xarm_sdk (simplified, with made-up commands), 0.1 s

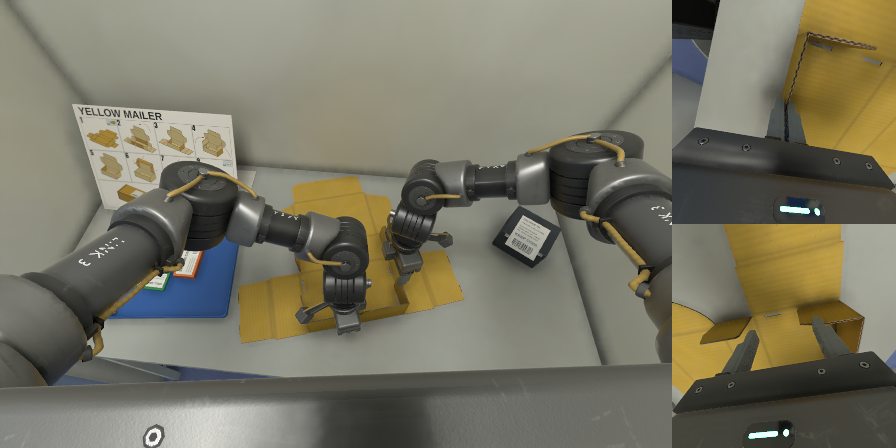R 452 -162 82, 0 0 -100, -98 -19 0, 75. L 331 -24 70, -1 0 -100, 99 17 -1, 2. Base. Camera 116 0 827, 53 -2 -85, -3 -100 0
right.set_servo_cartesian([451.7, -161.9, 81.6, -179.8, 0.1, -79.1])
right.set_gripper_position(576)
left.set_servo_cartesian([331.3, -24.4, 69.8, -179.4, 0.2, 99.9])
left.set_gripper_position(18)
base.move(0.0, 0.0, 0.0)

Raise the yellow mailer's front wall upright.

right.set_servo_cartesian([444.6, -164.9, 69.9, -179.6, 0.0, -79.0])
right.set_gripper_position(589)
left.set_servo_cartesian([335.3, -24.6, 69.1, -180.0, -0.2, 101.3])
left.set_gripper_position(234)
